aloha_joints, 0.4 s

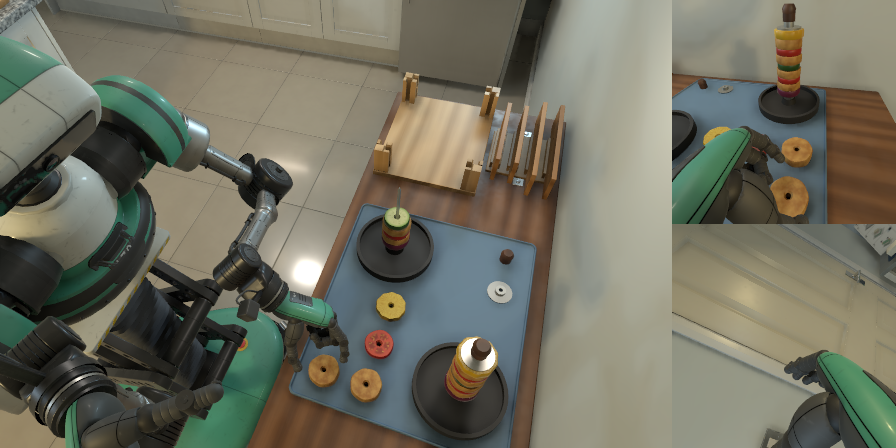R joints 51 -2 -1 139 -20 -88 100, 505 -250 460, 93 32 17, 34 -93 -11, 96, tips 15 -12 123, 21 106 124, 4 106 125, -13 107 122, -28 104 102. L joints 43 22 -54 124 5 -94 101, 482 -22 62, 28 -49 -82, -87 -49 0, 43, tips 15 -7 124, 15 -86 125, 6 -43 74, -10 -40 66, -21 -39 60. Torso joints 230. Base. Camera 641 -253 855, -24 53 -82, 94 34 -6
[0.750, 0.383, -0.936, 2.165, 0.079, -1.637, 1.766, 0.45, 0.015, -0.007, 0.124, 0.015, -0.086, 0.125, 0.006, -0.043, 0.074, -0.010, -0.040, 0.066, -0.021, -0.039, 0.060, 0.897, -0.034, -0.025, 2.422, -0.353, -1.528, 1.743, 1.00, 0.015, -0.012, 0.123, 0.021, 0.106, 0.124, 0.004, 0.106, 0.125, -0.013, 0.107, 0.122, -0.028, 0.104, 0.102, 0.230, 0.000, 0.000, 0.000]

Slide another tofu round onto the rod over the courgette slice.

[0.733, 0.397, -0.935, 2.165, 0.076, -1.607, 1.768, 0.45, 0.015, -0.007, 0.124, 0.015, -0.087, 0.125, 0.006, -0.043, 0.074, -0.010, -0.040, 0.066, -0.021, -0.039, 0.059, 0.897, -0.034, -0.025, 2.422, -0.353, -1.528, 1.743, 1.00, 0.015, -0.012, 0.123, 0.021, 0.106, 0.124, 0.004, 0.106, 0.125, -0.013, 0.107, 0.122, -0.028, 0.104, 0.102, 0.230, 0.000, 0.000, -0.001]
